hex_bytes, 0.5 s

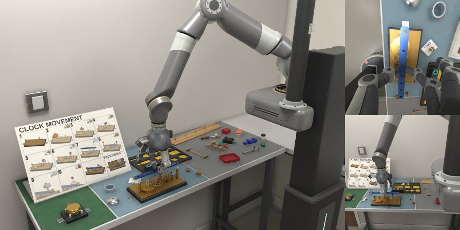R -60 637 1154, -3 100 5, -59 -6 80, 12, tips 0 -19 175, 30 95 177, 0 16 177, -30 94 176. Camera 1599, 0 34 94, 100 0 0

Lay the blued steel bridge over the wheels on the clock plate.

8017C6864800800800FFF800800800800800800800800800800800800
